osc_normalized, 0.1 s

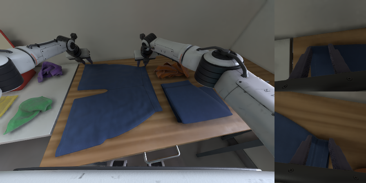R 752 -34 821, 54 10 -84, 18 -98 0, 45. L 785 389 821, 60 11 -79, 18 -98 0, 44. Base. Head 0 50. Camera 147 0 1223, 64 0 -77, 0 -100 0

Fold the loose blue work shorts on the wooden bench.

[0.000, 0.002, -0.020, 0.000, 0.000, 0.000, 0.30, 0.001, 0.000, -0.018, 0.000, 0.000, 0.000, 0.31, 0.000, 0.000, 0.000, 0.000, 0.000]
